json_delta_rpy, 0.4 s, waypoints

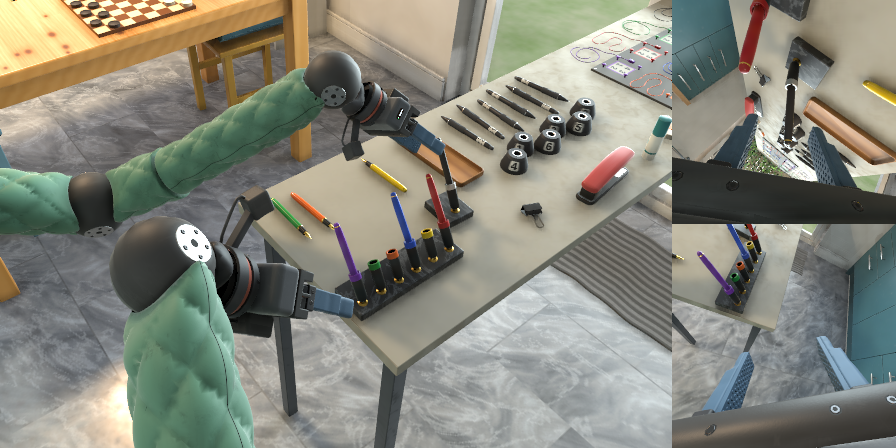R 634 -320 223, 69 -10 -71, 36 -81 46, 70. L 1023 -107 139, 64 -41 -65, 6 87 -50, 56. Camera 396 -661 762, 44 56 -70, 79 -61 0

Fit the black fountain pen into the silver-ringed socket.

{"right": {"position": {"x": -0.2, "y": -0.1, "z": 0.1}, "rotation": {"roll": -0.1, "pitch": 0.0, "yaw": -0.1}}, "left": {"position": {"x": -61.7, "y": 13.8, "z": 62.5}, "rotation": {"roll": 0.0, "pitch": 0.0, "yaw": -0.1}, "grip": 0.64}}
